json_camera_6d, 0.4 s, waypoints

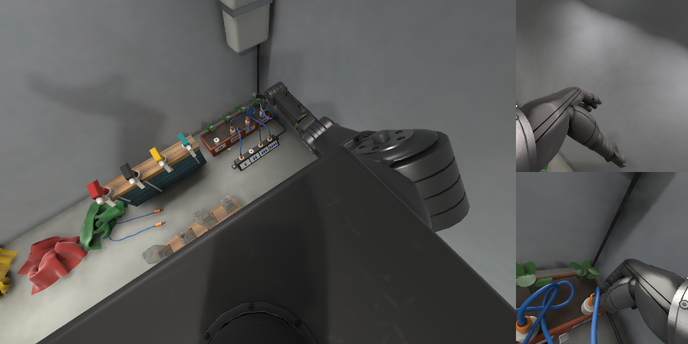R 25 -330 860, -28 35 89, 15 -90 40, 0, tips 12 31 105, 14 45 106, 5 37 56, -8 34 50, -18 34 45. L -446 -62 108, 3 -74 67, 100 6 1, 81, tips 13 10 103, 18 -89 104, 3 -89 105, -11 -90 102, -24 -88 86. Base. Head -34 66. Camera 783, 0 -41 -91
{"right": {"position": [0.025, -0.330, 0.860], "rotation": [-0.949, -0.244, -0.198, 0.147, -0.903, 0.405], "gripper": 0.000, "thumb": [0.012, 0.031, 0.105], "index": [0.014, 0.045, 0.106], "middle": [0.005, 0.037, 0.056], "ring": [-0.008, 0.034, 0.050], "little": [-0.018, 0.034, 0.045]}, "left": {"position": [-0.446, -0.062, 0.108], "rotation": [0.046, -0.668, -0.743, 0.998, 0.055, 0.012], "gripper": 0.081, "thumb": [0.013, 0.010, 0.103], "index": [0.018, -0.089, 0.104], "middle": [0.003, -0.089, 0.105], "ring": [-0.011, -0.090, 0.102], "little": [-0.024, -0.088, 0.086]}, "base": [0.000, 0.000, 0.000], "head": [-0.593, 1.148]}

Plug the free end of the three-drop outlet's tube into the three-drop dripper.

{"right": {"position": [0.026, -0.323, 0.874], "rotation": [-0.950, -0.243, -0.196, 0.147, -0.902, 0.406], "gripper": 0.000, "thumb": [0.014, 0.048, 0.099], "index": [0.017, 0.029, 0.099], "middle": [0.005, 0.037, 0.053], "ring": [-0.008, 0.035, 0.048], "little": [-0.018, 0.035, 0.044]}, "left": {"position": [-0.447, -0.061, 0.107], "rotation": [0.046, -0.668, -0.743, 0.998, 0.055, 0.012], "gripper": 0.081, "thumb": [0.013, 0.010, 0.103], "index": [0.018, -0.089, 0.104], "middle": [0.003, -0.089, 0.105], "ring": [-0.011, -0.090, 0.102], "little": [-0.024, -0.088, 0.086]}, "base": [0.000, 0.000, 0.000], "head": [-0.593, 1.147]}
